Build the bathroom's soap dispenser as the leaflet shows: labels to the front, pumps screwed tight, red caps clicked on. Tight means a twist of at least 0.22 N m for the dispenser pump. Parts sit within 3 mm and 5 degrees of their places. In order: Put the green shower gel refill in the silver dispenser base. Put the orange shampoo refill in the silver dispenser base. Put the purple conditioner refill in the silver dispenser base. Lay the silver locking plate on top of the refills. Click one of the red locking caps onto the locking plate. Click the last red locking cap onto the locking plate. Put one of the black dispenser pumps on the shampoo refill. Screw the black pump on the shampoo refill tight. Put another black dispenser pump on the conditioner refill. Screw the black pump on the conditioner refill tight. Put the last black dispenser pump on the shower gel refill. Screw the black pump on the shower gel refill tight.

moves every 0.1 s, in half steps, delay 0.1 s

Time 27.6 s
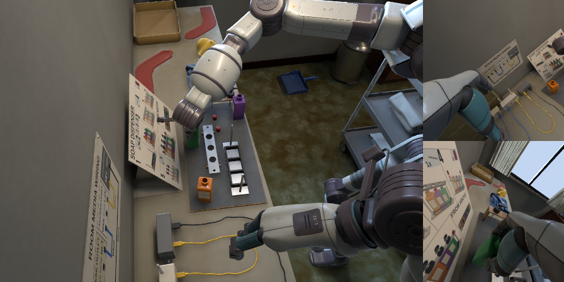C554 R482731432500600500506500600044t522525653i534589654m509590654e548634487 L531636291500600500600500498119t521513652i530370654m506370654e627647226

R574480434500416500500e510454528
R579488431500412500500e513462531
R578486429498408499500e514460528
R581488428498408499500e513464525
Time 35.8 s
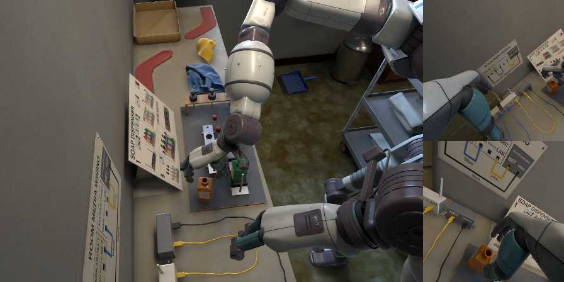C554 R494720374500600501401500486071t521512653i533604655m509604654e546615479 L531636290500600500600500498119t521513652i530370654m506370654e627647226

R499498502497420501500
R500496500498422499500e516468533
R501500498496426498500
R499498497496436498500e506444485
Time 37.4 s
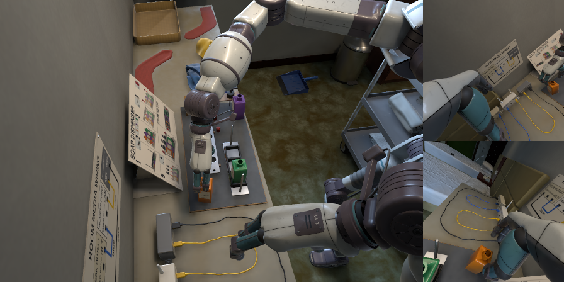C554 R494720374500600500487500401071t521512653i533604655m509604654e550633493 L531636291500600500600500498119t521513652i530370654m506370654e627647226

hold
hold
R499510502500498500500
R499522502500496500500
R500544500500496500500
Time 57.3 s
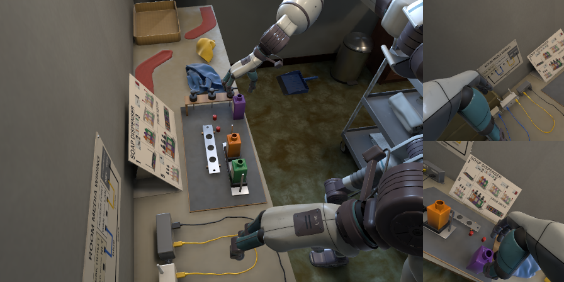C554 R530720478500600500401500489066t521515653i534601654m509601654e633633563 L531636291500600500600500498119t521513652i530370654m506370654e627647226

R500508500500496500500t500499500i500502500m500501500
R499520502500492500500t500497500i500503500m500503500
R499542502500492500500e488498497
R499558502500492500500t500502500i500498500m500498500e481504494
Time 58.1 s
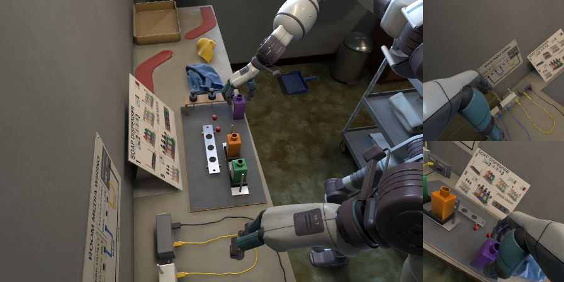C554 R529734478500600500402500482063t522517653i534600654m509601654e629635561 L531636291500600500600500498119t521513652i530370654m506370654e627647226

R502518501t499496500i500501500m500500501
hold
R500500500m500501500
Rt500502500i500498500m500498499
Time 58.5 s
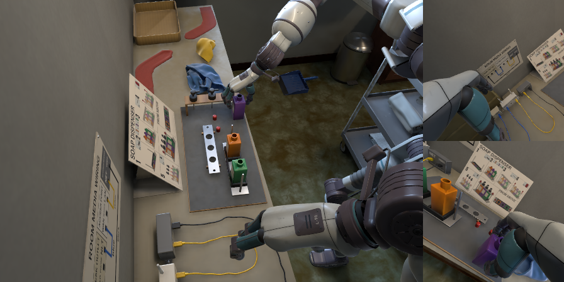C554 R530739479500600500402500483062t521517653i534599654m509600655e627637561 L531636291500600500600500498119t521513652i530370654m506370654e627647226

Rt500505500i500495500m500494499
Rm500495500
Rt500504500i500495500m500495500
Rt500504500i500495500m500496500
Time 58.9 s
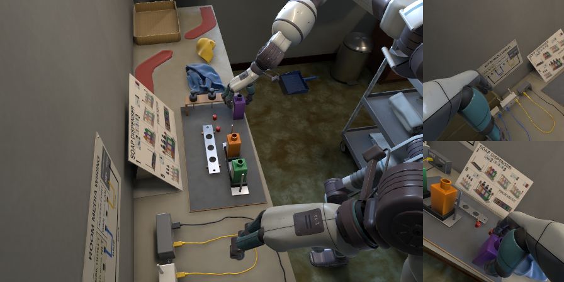C554 R529739479500600500402500483053t521521653i533595654m509595654e627637561 L531636291500600500600500498119t521513652i530370654m506370654e627647226

Ri500495500m500495500
Rt500504500i500495500m500495500
Rt500499500i500501500m500495500
Rt501510498i500496499m500496499
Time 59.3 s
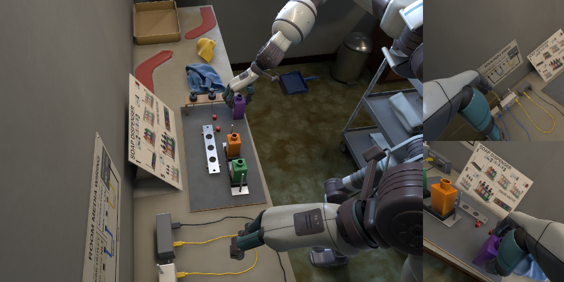C554 R529739479500600500402500483048t521522653i534591655m509590655e627637561 L531636291500600500600500498119t521513652i530370654m506370654e627647226

Rt502522495i499490498m499492497
Rt503532492i499485497m499488496
Rt502530493m499487496
Rt502530493i498484497m500485496
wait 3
R500488500
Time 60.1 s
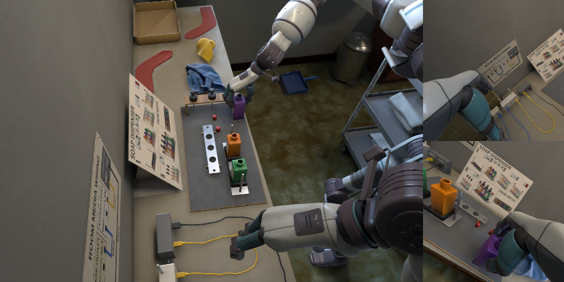C554 R529739479500600500402500483044t521525653i533590654m509590654e627637561 L531636291500600500600500498119t521513652i530370654m506370654e627647226

R500470500
R500440500
R500414500
R500394500
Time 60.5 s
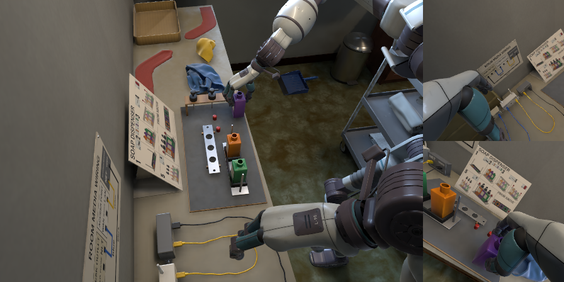C554 R530734479500600500402500483044t521525653i533590655m509590654e630636562 L531636291500600500600500498119t521513652i530370654m506370654e627647226

R501388498e529474508
R500386500e525472506
R499388497
R498400484
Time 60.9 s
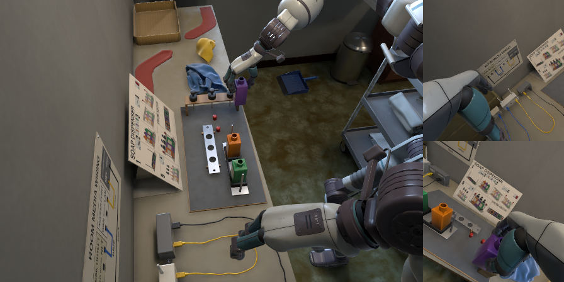C554 R530709479499600500402499483044t521525653i533590655m509590654e637630563 L531636291500600500600500498119t521513652i530370654m506370654e627647226

R497420466
R494450439
R491476414501502498500
R491494394e393478465
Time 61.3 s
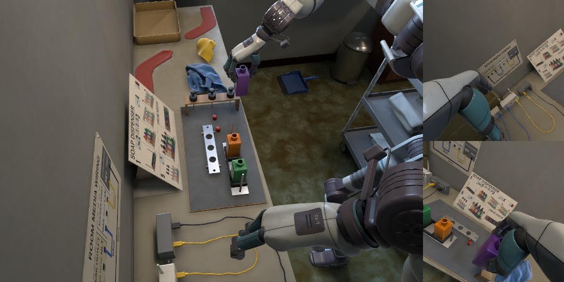C554 R529696472500600499401499483044t521525653i533590655m509590654e633628563 L531636291500600500600500498119t521513652i530370654m506370654e627647226

R489500387e385478458
R490504385e384482451
R491506388500502500500e382488441
R491502388e384488435
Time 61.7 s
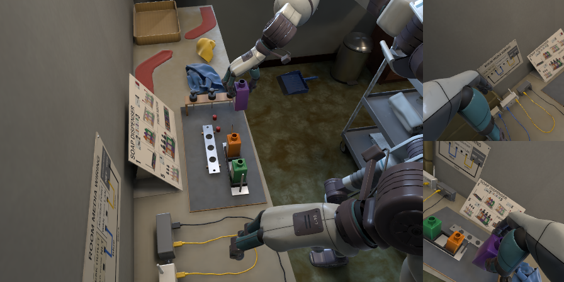C554 R527696450500600500401500484044t521525653i533590655m509590655e611624555 L531637291500600500600500498119t521513652i530370654m506370654e627647226

R491504388e388490431
R491502388e392492422
R490504389500502500500e395494414
R494512397e405502416
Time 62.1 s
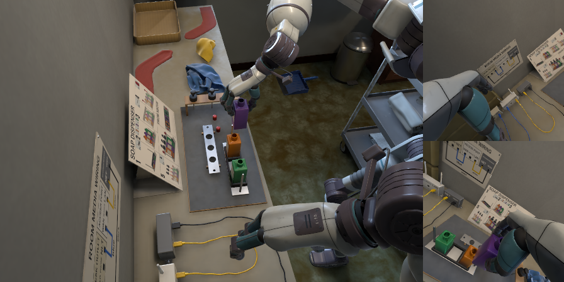C554 R525697425500600500401500485044t521525653i533590655m509590655e582622536 L531636291500600499600500498119t521513652i530370654m506370654e627647226

R493522410e420508423
R496542438499500502500e444522442
R497558462e464534461
R499572487e482542481
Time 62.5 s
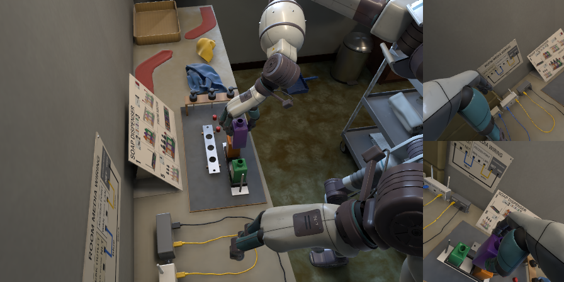C554 R524703408500600500401500486044t521525653i533590655m509590655e569625524 L531636290500600500600500498119t521513652i530370654m506370654e627647226

R503574499e491544490
R501556503
R500534500
R502516501
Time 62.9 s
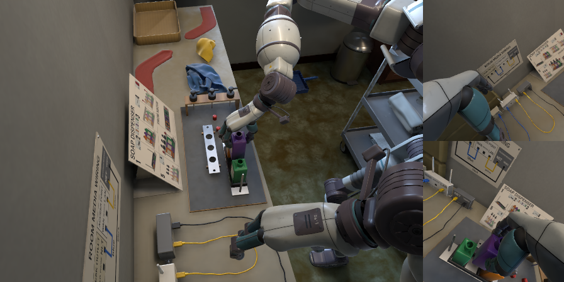C554 R523716407500600500401500486044t521525653i533590655m509590655e568633522 L531636291500600500600500498119t521513652i530370654m506370654e627647226

R502504501
hold
hold
R500504500
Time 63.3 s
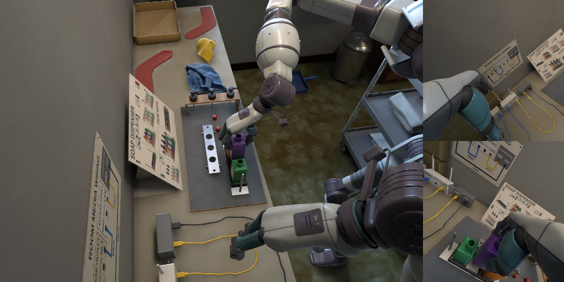C554 R524718407500600500401500486044t521525653i533590655m509590655e568633522 L531636291500600500600500498119t521513652i530370654m506370654e627647226

R500508500500502500500
R502516501499502502500
R504522502
R503532503e501520498
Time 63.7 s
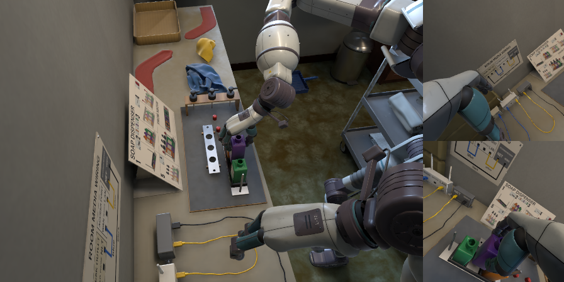C554 R524721407499600499401499487044t521525653i533590655m509590655e568636522 L531636291500600500600500498119t521513652i530370654m506370654e627647226

R499538502e498520495
R500544500t504530493i499485497m499485495e497524492
R501544498e497526492
R500536500e498522495
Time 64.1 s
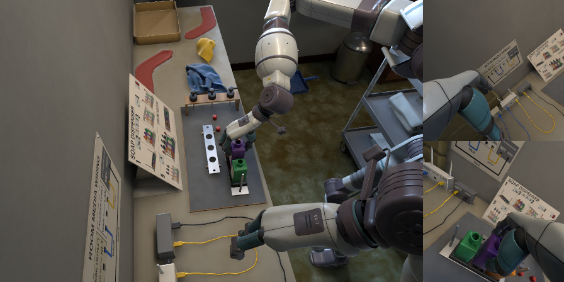C554 R524730407499600500401499487044t522526653i534590655m509590654e568640521 L531636291500600500600500498119t521513652i530370654m506370654e627647226

R500526500e499516497
R499512502e501508498
hold
hold
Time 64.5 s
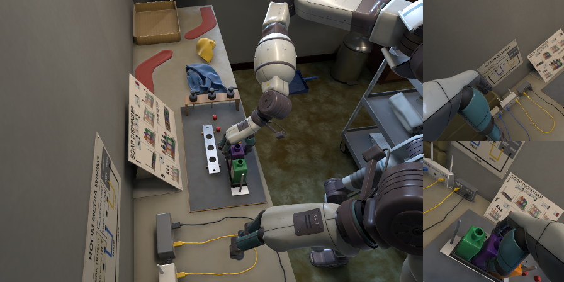C554 R524733407499600500401499487044t522526653i534590655m509590654e568643521 L531636291500600500600500498119t521513652i530370654m506370654e627647226

hold
hold
R500506500
R500514500
R500518500
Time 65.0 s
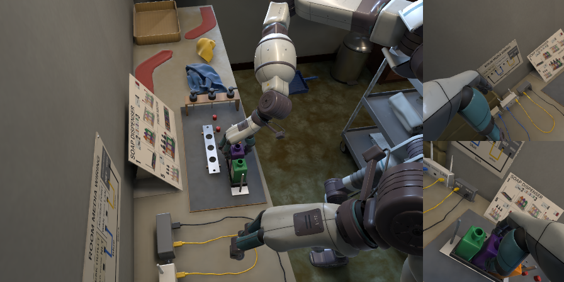C554 R524734407499600499401499487044t522526653i534590655m509590654e568644521 L531636291500600500600500498119t521513652i530370654m506370654e627647226

R500514500
R500508500
hold
hold
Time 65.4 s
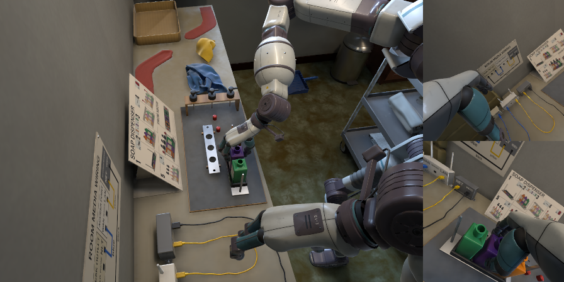C554 R524737407499600499401499487044t522526653i534590655m509590654e568645520 L531636291500600500600500498119t521513652i530370654m506370654e627647226

R501502498t502523495i499488498m499488496
Rt500508499i500496499m500496499
Rt500499500i500501500m500501500
hold
Rt500499500i500501500m500501500
R502500501i500501500
Rt501498500i500503500m500503500
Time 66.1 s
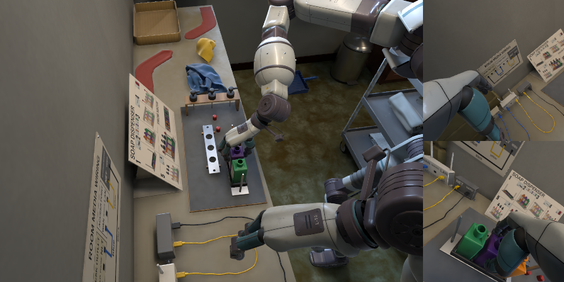C554 R524737407499600499401499487049t521523653i534592655m509592655e568645520 L531636291500600500600500498119t521513652i530370654m506370654e627647226

Rt501494500i500507500m500507500
Rt500494500i500507500m500508500
Ri500504500m500504500
hold
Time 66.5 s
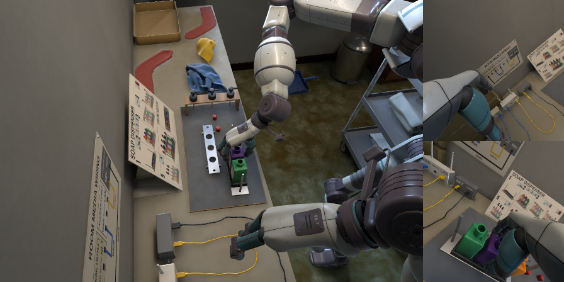C554 R524737407499600499401499487061t522517653i534599655m509599655e568645520 L531636291500600500600500498119t521513652i530370654m506370654e627647226

Ri500499500
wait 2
R500488500t500501500e498488499
R500470500e499478502
R497442501e501462507
R496422505e505452513
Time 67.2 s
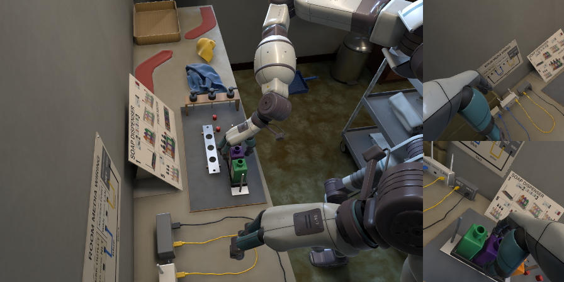C554 R524733407499600499401499487061t522518653i534598655m509599655e568641521 L531636291500600500600500498119t521513652i530370654m506370654e627647226

R485418515e512450518
R470432531t500501500i500498500m500498500e521452528
R447460553t500503500e531468535
R429482570t500501500e536478539
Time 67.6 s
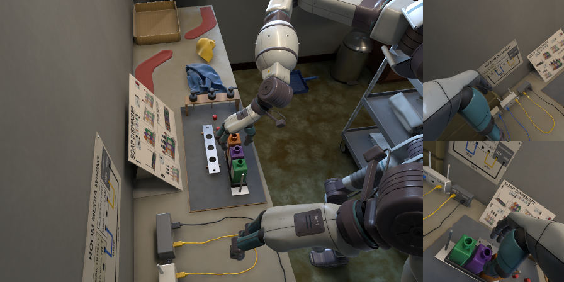C554 R521720410499600499401498487060t522518653i534598655m509599655e570634524 L531636290500600500600500498119t521513652i530370654m506370654e627647226

R421496579501500498500e535484536
R419502579e532488533
R430514568e523498523
R444530555500500500500
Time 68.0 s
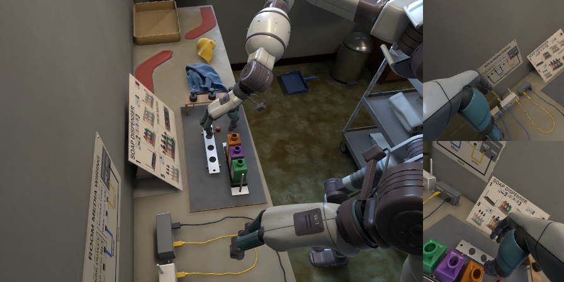C554 R504718427500600500401500486057t522519653i534597655m509597655e578630533 L531636291500600500600500498119t521513652i530370654m506370654e627647226

R468556534
R482574516
R496590505e491544490
R497592501e490544487
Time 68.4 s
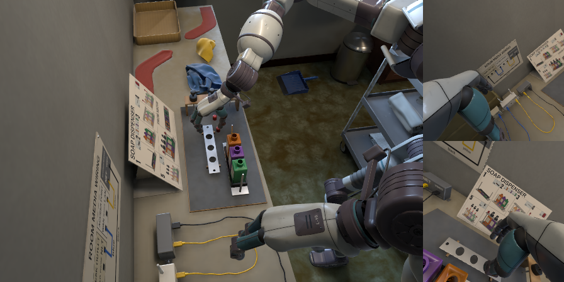C554 R498730433500600500401500486057t522519653i534597655m509597655e577637532 L531636291500600500600500498119t521513652i530370654m506370654e627647226

R500588500e491544485
R503582499e491544485
R503560499
R503538499
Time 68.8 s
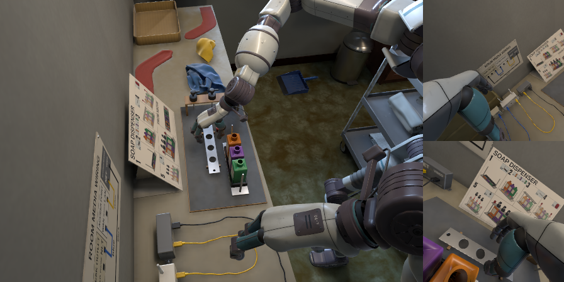C554 R498745433500600500401500486057t522519653i534597655m509597655e576643530 L531636291500600500600500498119t521513652i530370654m506370654e627647226

R500514500
R500506500
hold
hold
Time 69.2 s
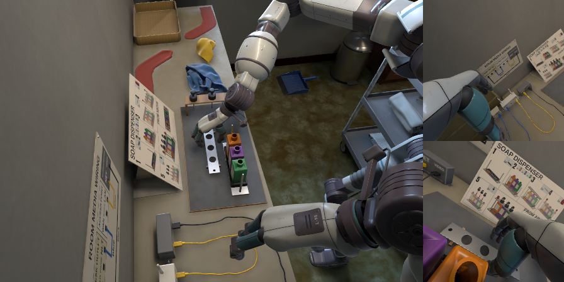C554 R498750433500600500401500486057t522519653i534597655m509597655e576646529 L531636291500600500600500498119t521513652i530370654m506370654e627647226

hold
R500508500
R500516500
R501526498
R501530498500502500500
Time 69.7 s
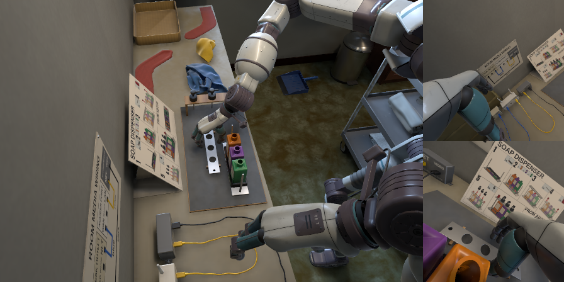C554 R498753433500600500401500486057t522519653i534597655m509597655e575648528 L531636291500600500600500498119t521513652i530370654m506370654e627647226

R500528500
R500518500
R500508500
hold
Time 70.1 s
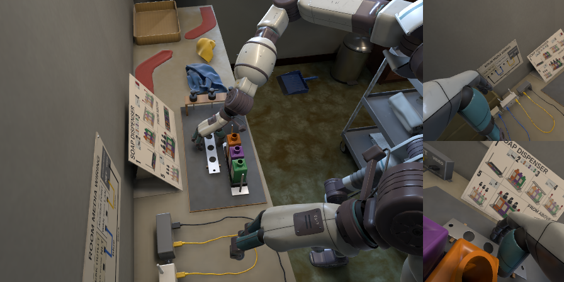C554 R498757433500600500401500487057t522519653i534597655m509597655e575651528 L531636291500600500600500498119t521513652i530370654m506370654e627647226

hold
Rt499500500
hold
R502502501
R502500501
R502498501t500503500i500496500m500496500
Rt500505500i500494500m500495500
Rm500494500
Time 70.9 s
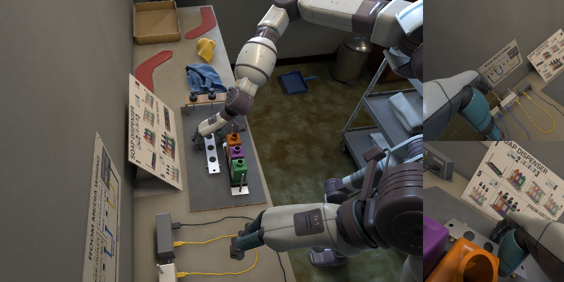C554 R498757433500600500401500487054t521520653i534595655m509595655e575651528 L531636291500600500600500498119t521513652i530370654m506370654e627647226

Rt500505500i500494500m500495500
Rt500504500i500494500m500495500
Rt500504500i500494500m500495500
Rt500500499i500494500m500495500
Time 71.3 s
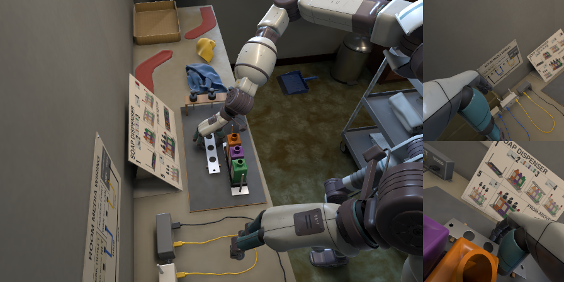C554 R498757433500600500401500487042t521525654i534587655m509589655e575651528 L531636291500600500600500498119t521513652i530370654m506370654e627647226

Rt500499500i500499500m500498500
Rt501512498i499494498m500495498
Rt502525495i498490497m499491497
Rt503534491i498485496m499487495
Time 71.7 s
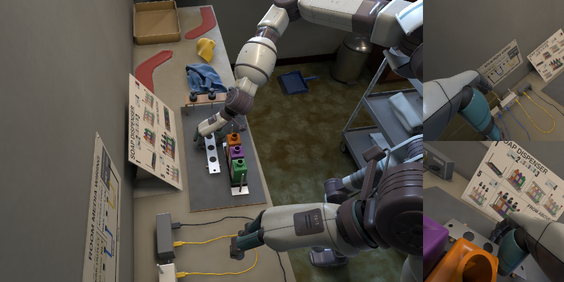C554 R498757433500600500401500487040t521525653i534585655m509586654e575651528 L531636291500600500600500498119t521513652i530370654m506370654e627647226

hold
Ri498484496m499486495
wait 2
R500486500e497486501
R500468500e498476504
R498436499e502460510
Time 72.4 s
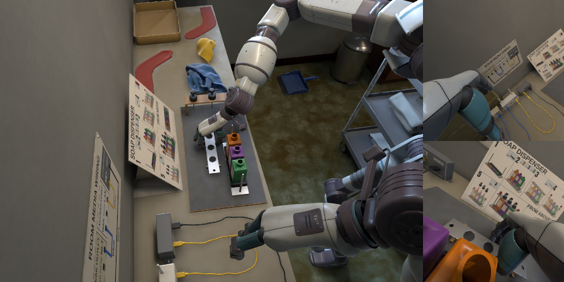C554 R498754433500600500401500487038t521527653i533585655m508586654e575648528 L531636291500600500600500498119t521513652i530370654m506370654e627647226

R498412499e508450517
R501390498e511440520
R503384499e512438518
R505386493e511440515
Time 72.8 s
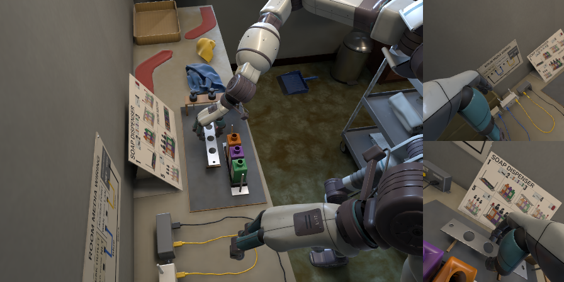C554 R498734433499600500401499487038t521527653i533585655m508586654e577638532 L531636291500600500600500498119t521513652i530370654m506370654e627647226

R512398488e509448510
R534428471e501466503
R553456453e491480492
R574486434501498498500e480500481
